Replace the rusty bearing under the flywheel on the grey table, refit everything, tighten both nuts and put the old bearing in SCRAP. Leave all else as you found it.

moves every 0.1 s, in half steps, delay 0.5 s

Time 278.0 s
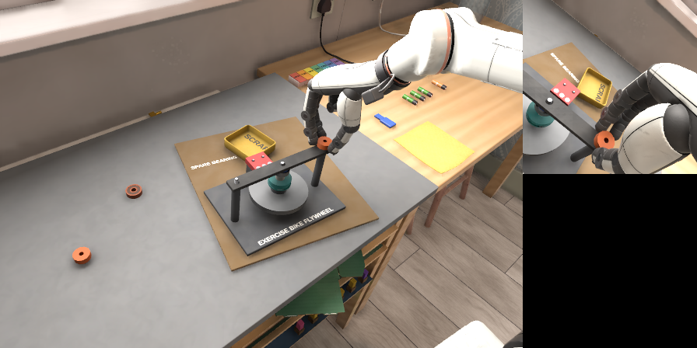C544 R541623402500600500433500575022t521542677i534584679m509585678r485561580l469560573e619546289

R485502508t500496500i500504500m500504500r500498509l501498507
R473500500l501499505
R462500495t500502500r500501505l502498504
R459502506t502507499r500500503l501500502
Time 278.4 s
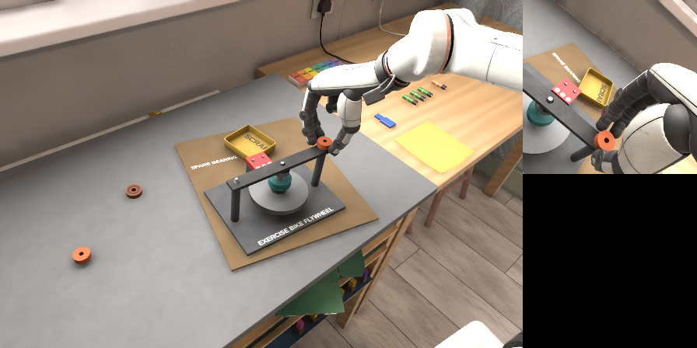C544 R540623403500600500432500573033t521537677i534591678m509592678r485560581l468559574e618546291

R466502523t502511499l501500502
R485502538t499514498r500499502
R506500541503500500500t495515498r500499502
R527500530t492510498
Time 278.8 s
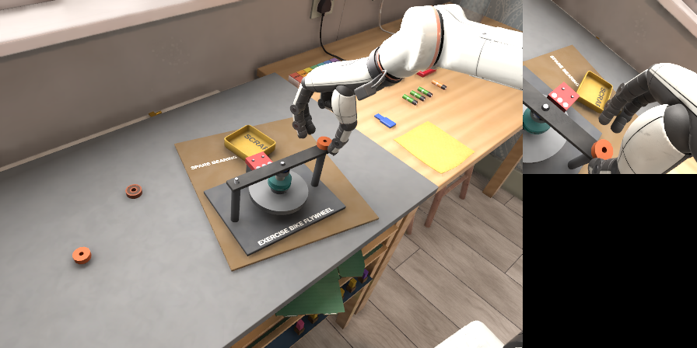C544 R536623404500600500432500573053t519525677i534598678m509598678r486558590l469556582e616545294

R540502512t490503499
R541502488t492497501
R533504470t495493502
R514502458t498490502
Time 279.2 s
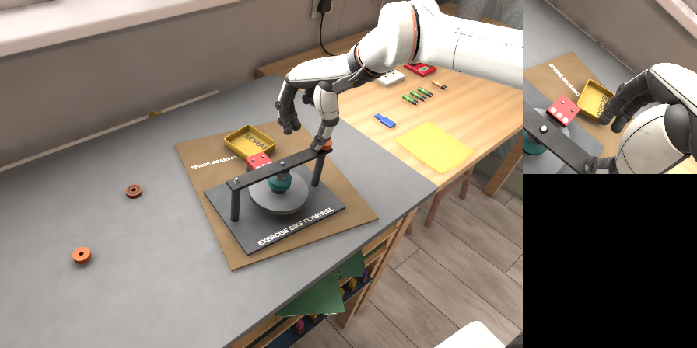C544 R531624409500600499433501574045t530532676i534598678m509598678r486558593l470556584e612545300

R498504455t502489502
R499504456t507490502
R510502463t511494502
R510500477t508498501
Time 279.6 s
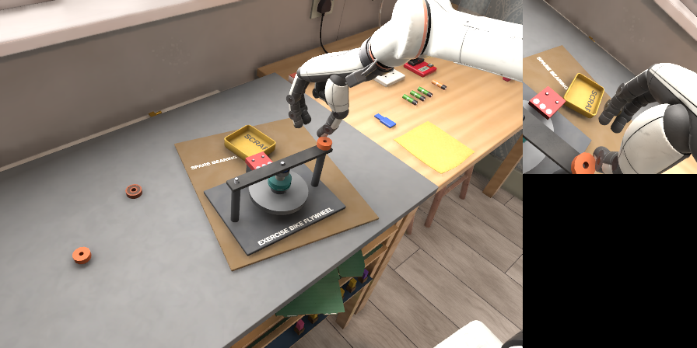C544 R538623411500600500432500574033t517544674i534598678m509598678r486557594l470556584e615545296

Rt503502500
Rt500505499
hold
R499500499t499503500
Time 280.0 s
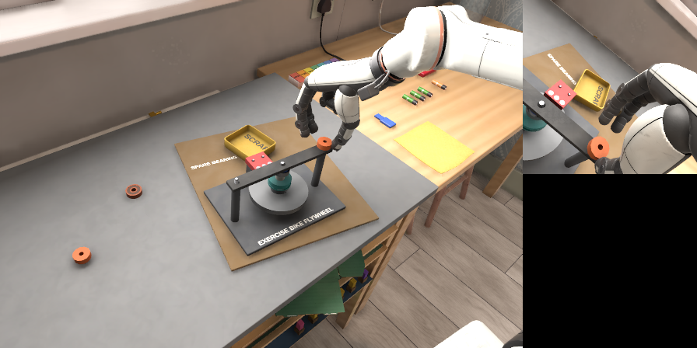C544 R540624404500600501432500574046t518531677i534598678m509598678r486557594l470556584e619546290

R494500503
R489502506
R486502509
R485502508
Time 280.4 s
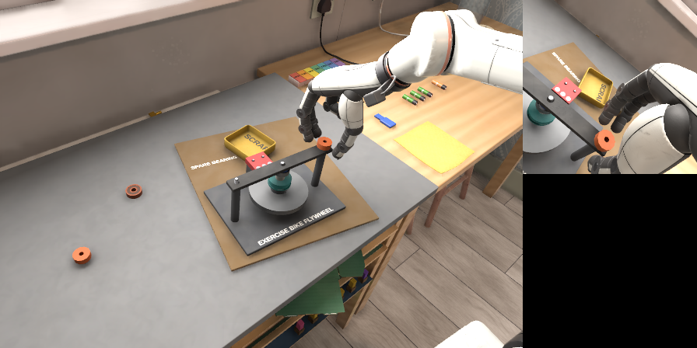C544 R541624402500600500432500574044t522533677i534598678m509598678r486557594l470556584e619546289

R473500500500494500500
R460502493500490500500
R455502502501488501500t502510498
R460502517501488501500t503515498
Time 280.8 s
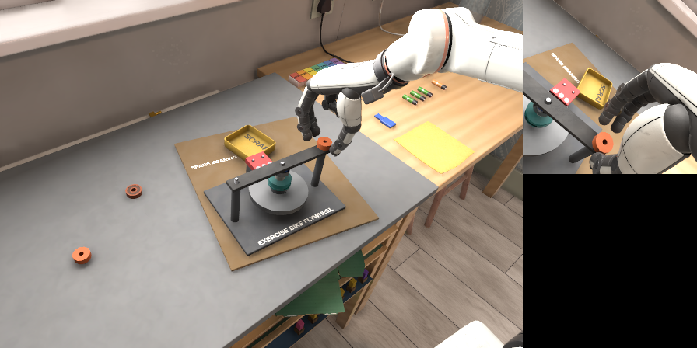C544 R540624403500600500432500574043t521534677i534598678m509598678r486557594l470556584e618546292

R479502532501488501500t499517497
R500500538501488501500t495514498
R520500529501488501500t494506499
R532500513501486501500t495500500
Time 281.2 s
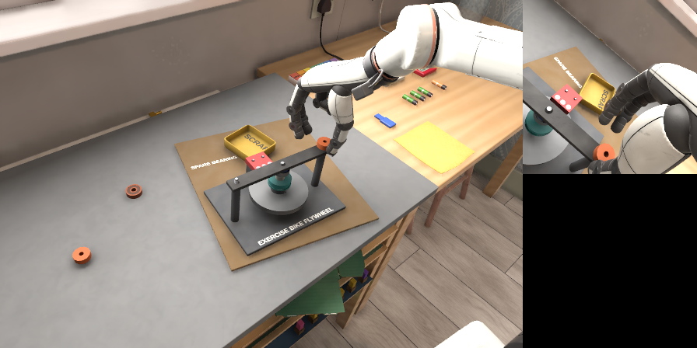C544 R534623404501600499429501570053t521524678i534598678m509598678r486557594l470556584e615545296

R535500491501486501500t499495501
R531502474500488500500t499492502
R517502461500490500500t501490502
R501504452500490500500t503488502
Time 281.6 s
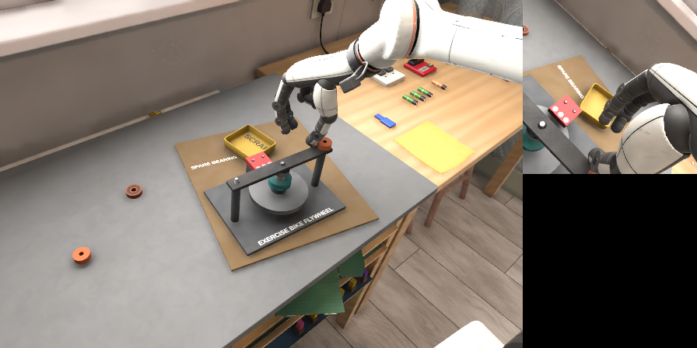C544 R531623411501600500423501564035t523542675i534598678m509598678r486557594l470556584e611545302

R479504451499488499500t508489502
R460504464499488499500t512495501
R444502481499490499500t511503500
R439500499499490501500t507509499
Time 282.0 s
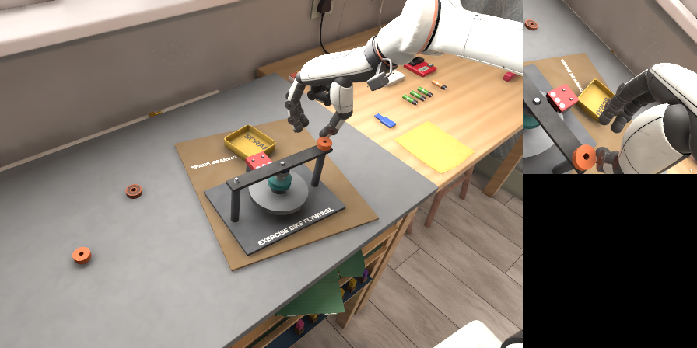C544 R538623409500600501417499556034t516543675i534598678m509598678r486557594l470556584e614545298

R457502526499488501500t502511499
R485502546500488500500t498507500
R515502549500488500500t496503500
R540502534500488503500t496501500
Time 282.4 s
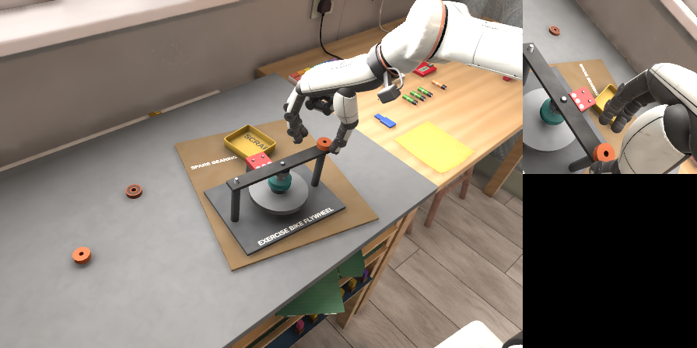C544 R534624402500600501412500548053t522524678i534598678m509598678r486557594l470556584e614545298

R556500507500490503500
R557498479500490500500
R544498451
R528498439501496499500
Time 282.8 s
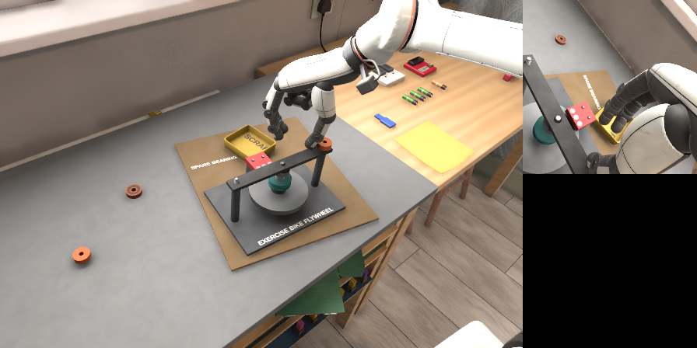C544 R527624409501600500408501540042t525535677i534598678m509598678r486557594l470556584e608546308

R512496454501484499500
R502498480499470499500
R497500497497464497500
R497500497497464497500
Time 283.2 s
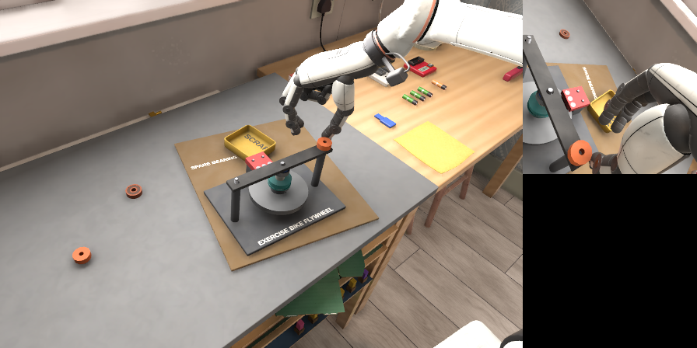C544 R538624409499600500405499533042t522535677i534598678m509598678r486557594l470556584e612546303

R498498496499464499500
R500500497499460499500
R499502499499440499500
R497504497499420499500
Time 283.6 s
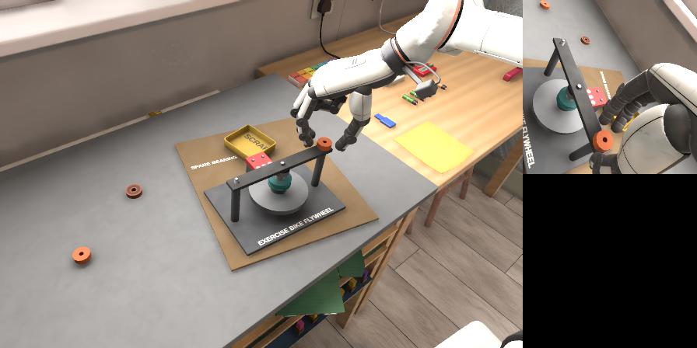C544 R541623402499600501402499518042t522535677i534598678m509598678r486557594l470556584e612545303

R497504497499430499500
R497502497499456499500
R498502496499478499500
hold
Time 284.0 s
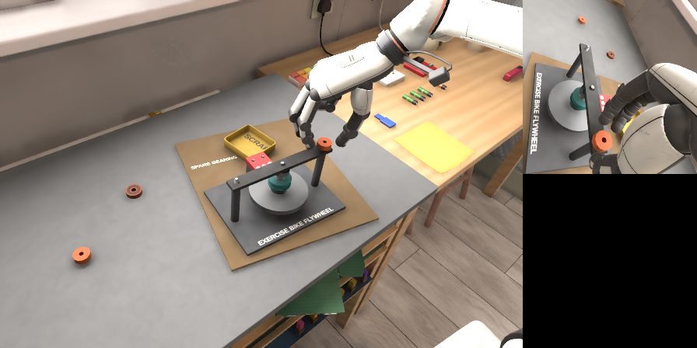C544 R541622402500600501401500487042t522535677i534598678m509598678r486557594l470556584e608547313

R498502496
hold
Rt500501500
R500506497t500505500i500495500m500495500
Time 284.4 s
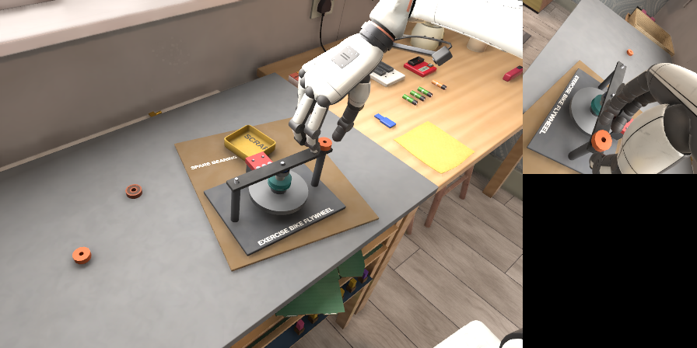C544 R541622402499600501416500446042t522535677i534598678m509598678r486557594l470556584e604550324

R500510497
R500510497t499505500i500495500m500495500
R498506496500498500500t499504500i500495500m500495500
Rt500504500i500495500m500495500
Rt500504500i500495500m500495500
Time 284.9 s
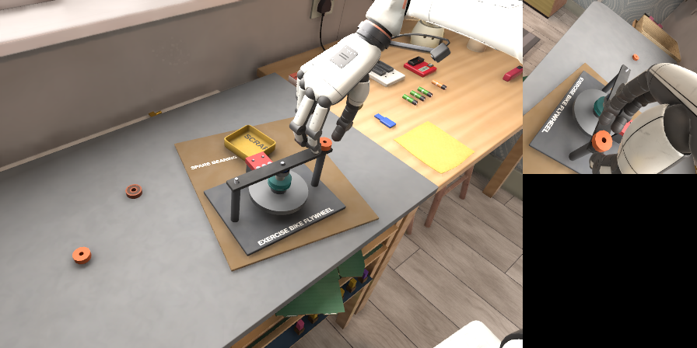C544 R541622402500600500417500445041t522535677i534598678m509598678r486557594l470556584e603550325

Rt500499500i500495500m500495500
Rt500499500i500495500m500495500
Ri499500500m500495500
Rm500495500
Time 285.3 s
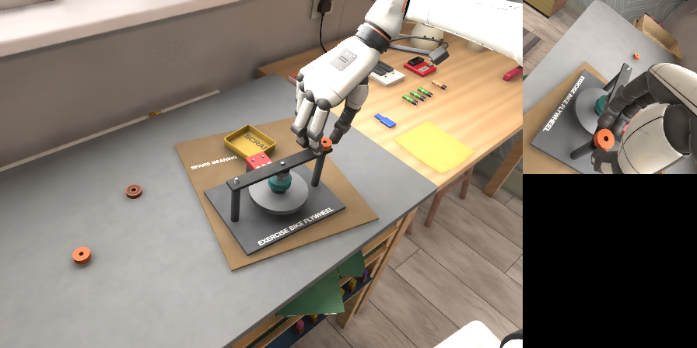C544 R541624402500600500417500444028t521542677i534591678m509591678r486557594l470556584e603551325

R500502497501502499500t501509498i499495499m500497499r500500499
Rt502522494i499488497m500492496r500500496l500500497
R500502497500500500500t503532489i498483495m499487493l501500496
Rm499486493r500500496
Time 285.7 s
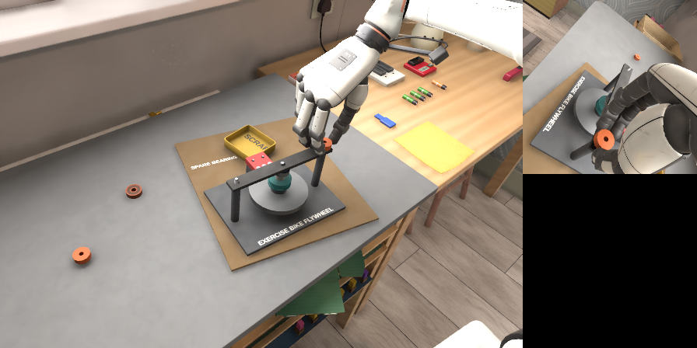C544 R541624402500600500417500444023t521541677i534587678m509585678r486557594l470556584e603551325

Rt503524493i498488496m499490495r500500496l501501496
R500502497501508499500t503523493m500490495r500500496
R500502497501522499500r500501496l501501497
R500502497500538500500t503525492i497487495m500489495r500501496l500501497
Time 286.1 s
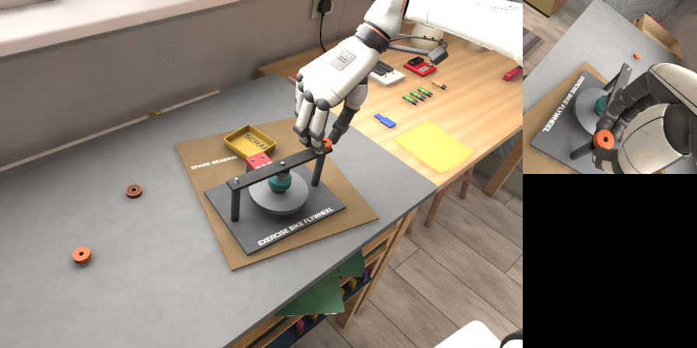C544 R541624402500600500417500445019t521544676i534586678m509584678r486557591l470556582e603551325

R500502497500552500500t504528490i497485495m499487494r500501496l500501497
R501500496503560500500t505532489i497484494m499486493r500501496l500501497
R501500496503566500500t505533488i497483494m499485493r499501497l500501497
R500500497503568500500r499501497
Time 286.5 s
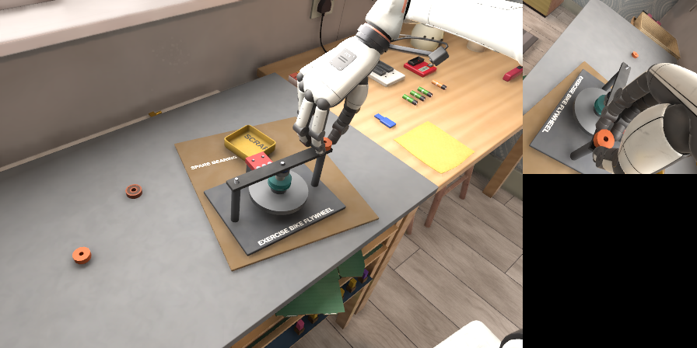C544 R541624402500600500413500451019t521544676i534586678m509584678r486557586l470557578e604550324

R500500497503570500500r499502498l500501498
R501500496503570500500
R501500496503566500500
R500500494504562498500
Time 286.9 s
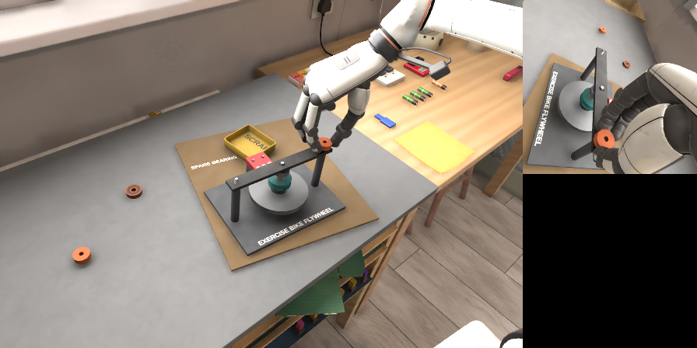C544 R541624402501600499400500492018t520545676i534585678m508584677r486558582l469558574e609547311

R500502494504556498500
R500502494504552498500
R501502496501550499500
R498502496501550499500
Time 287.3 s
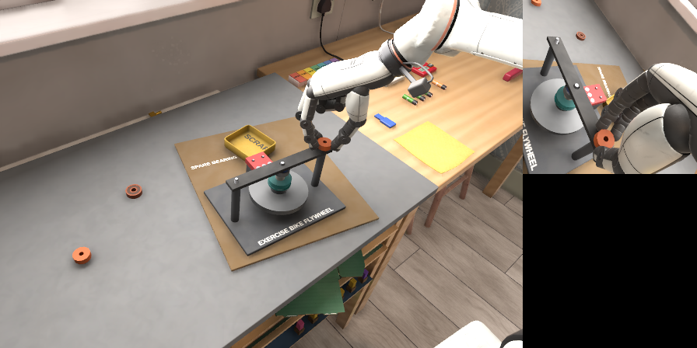C544 R541624402500600498409501542018t521545676i534586678m508583677r485560580l469559572e614545297

R498502496501548499500i496482493r500502499
R498502496503548497500
R498502496500550497500
R498502496500552497500
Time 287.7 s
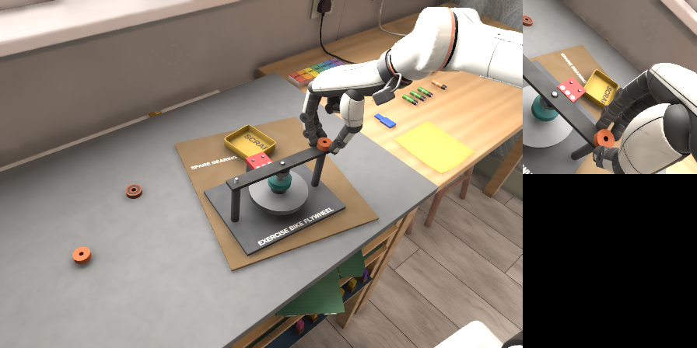C544 R541624402500600499433501574018t521545676i534586678m508583677r485560580l469559572e619546289

R498502496501558499500
R498502496501564499500
R500502497500568497500
R500502497500568497500
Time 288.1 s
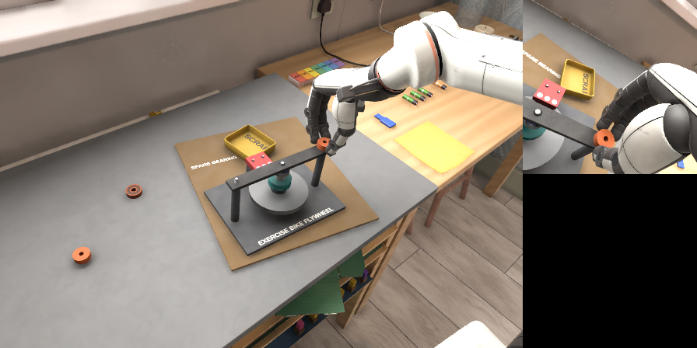C544 R541624402500600499465501594018t521545676i533586678m508583677r486561579l469559572e621546289

R500502497500568497500
R500502497499568499500
R500502497497570497500
R500502497497570497500
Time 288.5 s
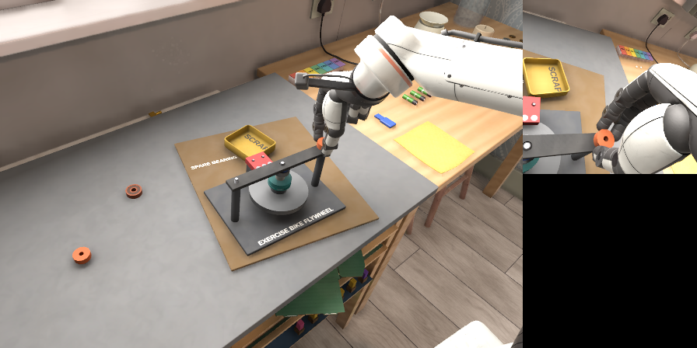C544 R542624402499600500511500599018t522545676i533586678m508583677r486561579l469559572e617545294

R498502496499570499500t511532488m500487493
R498500496499570499500t516532489
R500500497500492500500
Rt522530490i497482494
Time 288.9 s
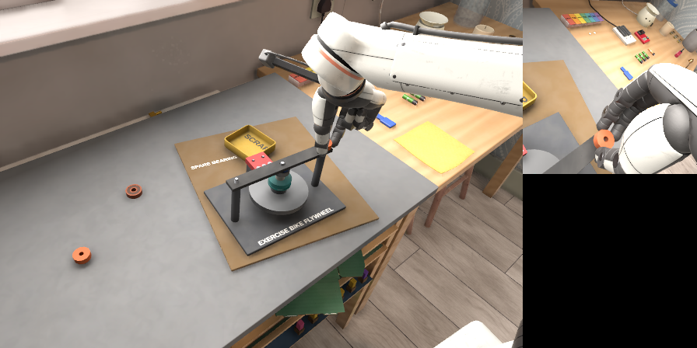C544 R542624402500600501559500581017t515545676i533585678m508583677r486561579l469559572e606546304

hold
Ri497479492m499495498
hold
Rt514525492i497483494m500496499
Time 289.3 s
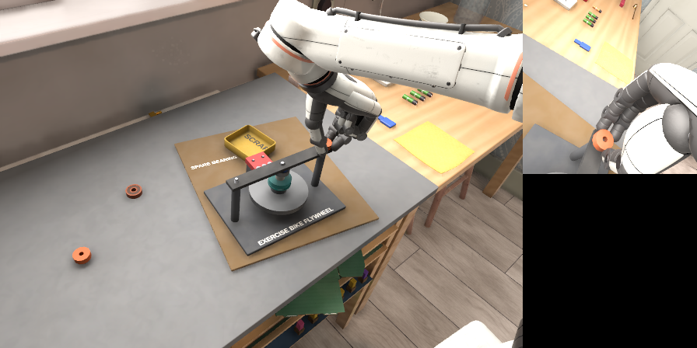C544 R542624402501600500580499560013t510548674i533585677m509580675r486561579l469559572e598548310

R489500506t506510497i499493498m500499499
R483500509500498500500t500499500i500501500m501500500
R485502508t501499500i500501500m500501499
R487502505500496503500t502498500i500502500m500501499
R492500500t502498500i500502500m500502499
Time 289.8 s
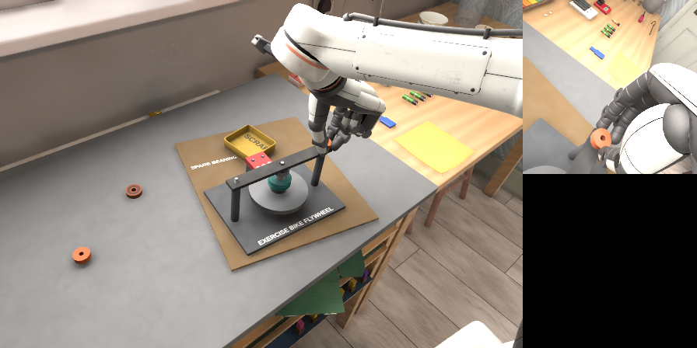C544 R542624401501600501575499566013t514547675i534586678m508577674r486561579l469559572e600547308

R493496499500496503500t503495500i500504499m501506500r500499501l500499501
R494496497499484501500t507489501i500509499m501516502r500498506l501498505
R497496497499470501500t506490501i500508500m501518502r500498505l500498504
R500496497499464501500t505494501m501516502r500498509l501498508
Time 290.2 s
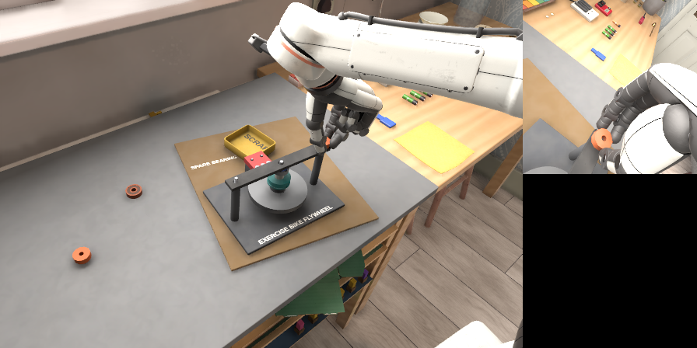C544 R541624403501600501575499567017t513546675i534589678m508579675r486561579l469559572e599547309

R500496497500462500500m500504502r500499506l501499505
R500498497501464501500m500498501r500500505l501500504
R501498496501462501500r500500503l501500502
R501500496501442501500r500500503l500500502
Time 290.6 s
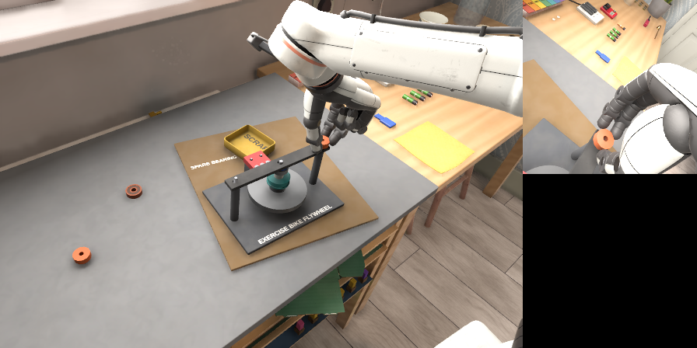C544 R540623403500600500568500573034t517538676i534595678m509591676r486560583l469558575e602547307

R498500496501418501500l500500502
R500498494501418501500r500499502l500500502
R501498496501432501500
R500500497500440503500r500499501l501499501
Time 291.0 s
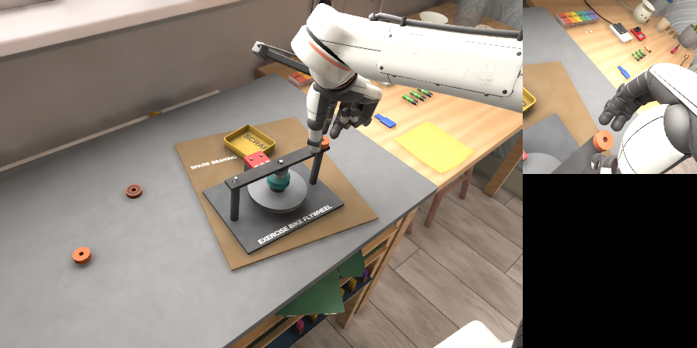C544 R540623403500600500546500589043t521534676i534598678m509599678r486559590l469557581e609546302

R500500497502446504500l501499501
R500498497503456503500
R500498497503470503500
R499500499500484503500
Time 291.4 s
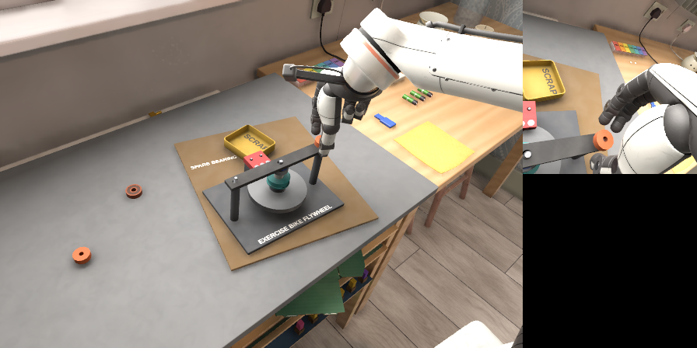C544 R540622403501600499492501600043t521534676i534598678m509599678r486558593l469556584e619546293

R500500497500494503500
hold
hold
R500506494500500500500i500498500m500499500
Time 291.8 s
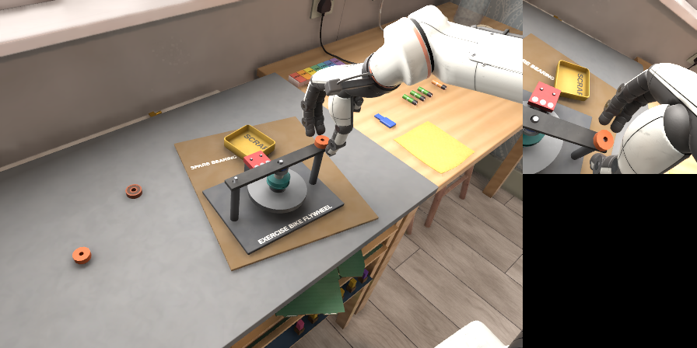C544 R540622403501600500457500590043t521534676i534598678m509599678r486557594l470555585e620546290

R501512493t501504500i500494500m500495500
R501510493
Ri500494500m500495500
Rt500503500i500494500m500495500
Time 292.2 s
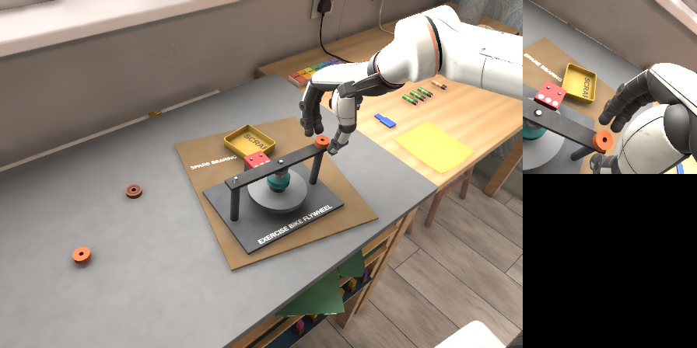C544 R540622403499600500452500588043t521534676i534598678m509599678r486557594l470555585e620546289

Rt500503500i500494500m500495500
Ri500499500m500495500
Rt500504500m500500499
Rm500501499
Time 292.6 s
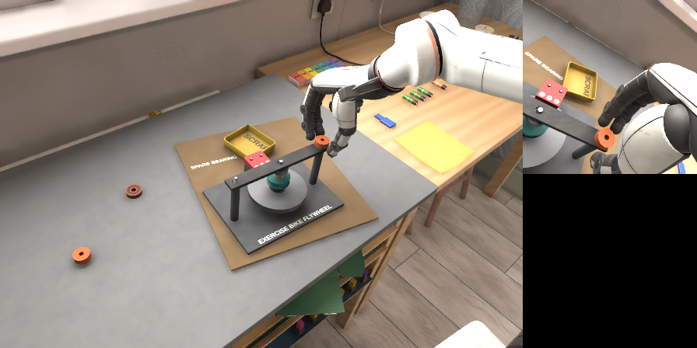C544 R541624403499600500452500588035t521538676i534593678m509594678r486557594l470555585e620546289

Rt500504500
Rt500504500
hold
Rt500503500
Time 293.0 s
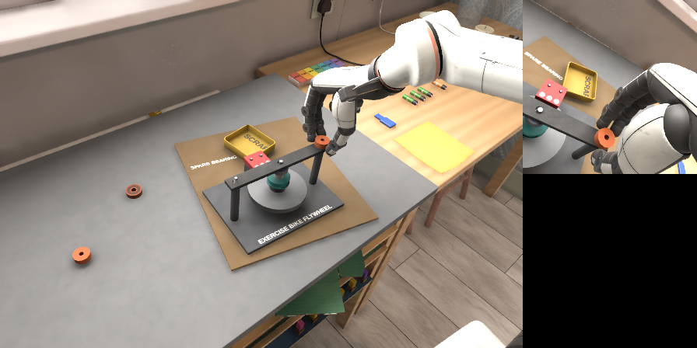C544 R541624403499600500452500588028t522540676i534590679m509590679r486557594l470555585e620546289

Rt500504499i499496499m499498499
Rt501514496i499490497m499493498r500500496l500501497
Rt502522493i498486496m499489496l501500496
R498502496501502499500t502523492i498486496m500489496r500500496l501501496
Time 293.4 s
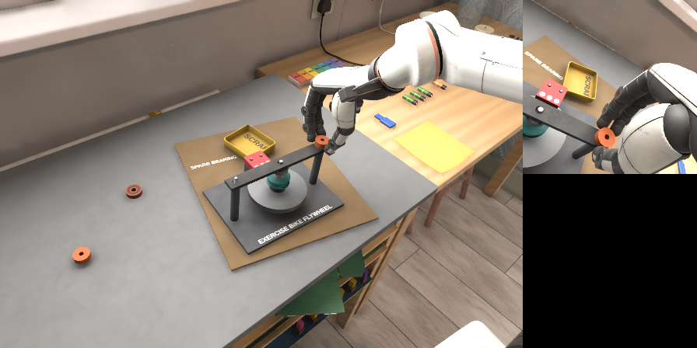C544 R541624403499600500452500588025t522545676i534590679m509592678r486557594l470555585e620546289

R498500496500514497500t502524492i498486496m500489496r500500496l501501496
R498500496499528499500t502526491i497485495m500488495r500500496
R498502496500542500500t503528489i497484494m499486494r500501496l501501497
R498502496501552499500t504531488i497483494m499485494r500501496l500501497
R498502496500560497500r500501496l500501497
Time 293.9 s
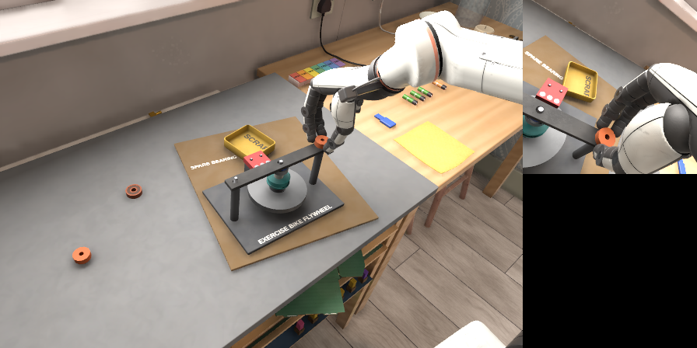C544 R541624403499600500453500588020t522548676i534588678m509590677r486557590l470556581e620546289

R497500497500566497500r499501496l500501497
R497502497499568499500
R499502499499568499500r499501497l500501497
R499502499499570499500
